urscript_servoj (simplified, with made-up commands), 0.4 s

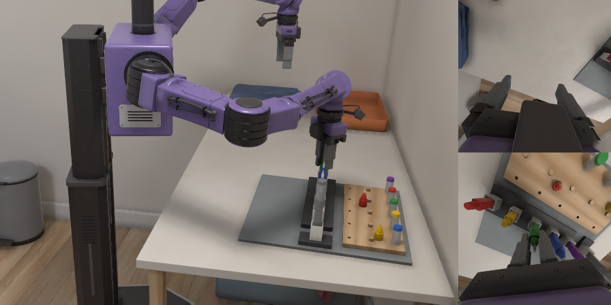R joints 82 48 98 96 47 114 -13, 532 -220 933, 0 -1 -100, 38 -92 1, 20. L joints 143 43 47 97 -23 -103 70, 501 241 1102, 0 0 -100, 0 -100 0, 94. Torso joints 738. Base. Camera 115 -1522 1506, 11 92 -38, 99 -11 4
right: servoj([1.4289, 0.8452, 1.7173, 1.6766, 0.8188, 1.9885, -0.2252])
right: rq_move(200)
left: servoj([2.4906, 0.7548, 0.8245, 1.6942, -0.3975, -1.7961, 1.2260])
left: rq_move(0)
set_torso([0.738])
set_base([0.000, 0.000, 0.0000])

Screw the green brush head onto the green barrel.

right: servoj([1.3382, 0.8310, 1.8370, 1.6737, 0.7152, 2.0737, 0.5776])
right: rq_move(255)
left: servoj([2.4925, 0.7535, 0.8249, 1.6905, -0.3927, -1.8006, 1.2260])
set_torso([0.737])
set_base([0.000, 0.000, 0.0002])
